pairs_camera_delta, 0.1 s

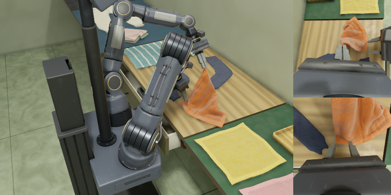R 178 -7 1410, 36 69 63, 47 46 -76, 41. L 282 -157 1402, 39 92 9, -90 40 -20, 2. Base. Camera 1032, -4 -81 -59

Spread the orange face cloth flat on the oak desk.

R: position x=-2 y=-2 z=+16 rotation rx=+0.3 ry=+3.0 rz=+1.9 | L: position x=+0 y=+0 z=+0 rotation rx=+0.0 ry=-0.1 rz=+0.0 grip=-2 | base forward=+0 left=+0 turn_left=+0.0
